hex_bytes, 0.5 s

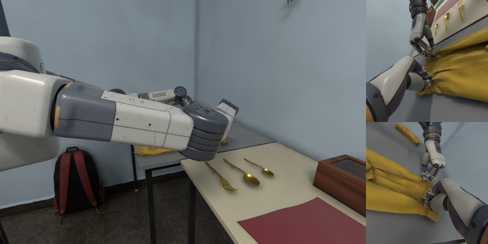R 131 331 805, -2 97 26, -6 -26 96, 0, tips 13 42 125, 22 49 125, 3 52 126, -13 47 122, -28 49 109. L 97 331 902, 26 96 -7, -72 24 65, 0, tips 13 -38 125, 21 -50 126, 4 -50 126, -12 -47 122, -27 -49 110. Camera 1142, 0 31 95, 100 0 0

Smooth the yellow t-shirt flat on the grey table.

81484E8676998107A4FFF80080080080080080080080080080080080080080080083C7B085A93A8457FEFFF800800800800800800800800800800800800800800800
